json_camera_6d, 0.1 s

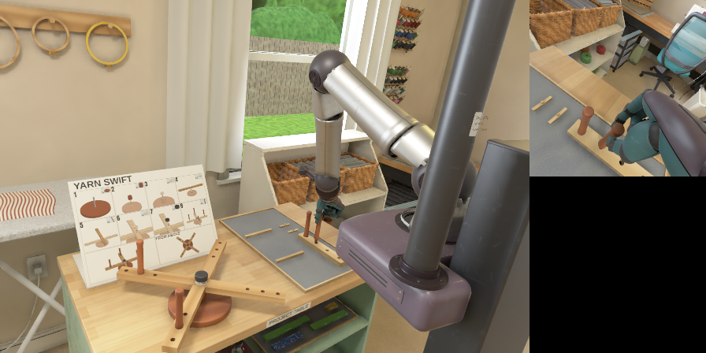R 193 147 1317, -28 82 49, 66 -21 72, 3, tips 15 33 124, 17 58 125, 6 44 69, -10 40 61, -21 40 55. Camera 1479, 9 -93 -35
{"arm": {"position": [0.193, 0.147, 1.317], "rotation": [-0.695, -0.527, 0.489, 0.662, -0.205, 0.721], "gripper": 0.003, "thumb": [0.015, 0.033, 0.124], "index": [0.017, 0.058, 0.125], "middle": [0.006, 0.044, 0.069], "ring": [-0.010, 0.040, 0.061], "little": [-0.021, 0.040, 0.055]}}

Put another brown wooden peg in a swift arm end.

{"arm": {"position": [0.195, 0.098, 1.298], "rotation": [-0.701, -0.524, 0.484, 0.656, -0.208, 0.726], "gripper": 0.000, "thumb": [0.017, 0.048, 0.120], "index": [0.019, 0.044, 0.120], "middle": [0.006, 0.044, 0.067], "ring": [-0.010, 0.040, 0.059], "little": [-0.021, 0.040, 0.054]}}
